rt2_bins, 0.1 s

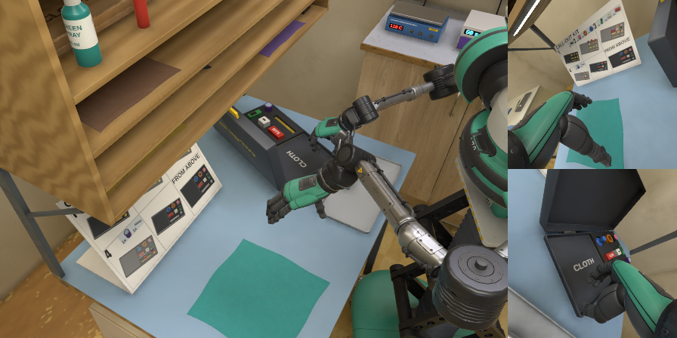R 393 -278 877, -9 -12 -99, 94 -34 -5, 36, tips 15 21 124, 24 72 125, 7 72 125, -10 40 66, -21 39 60. L 488 99 1021, 0 0 -100, -100 0 0, 96, tips 15 12 123, 21 -106 124, 4 -106 125, -13 -107 122, -28 -104 102. Base. Camera 536 775 1846, 6 -70 -71, -100 -8 0

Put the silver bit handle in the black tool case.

0 115 140 127 125 130 122 160 128 128 128 128 128 128 128 128 128 128 128 128 128 128 128 128 128 128 128 128 128 0 128 128 128 128 128 128 128 128 128 128 128 128 128 128 128 128 128 128
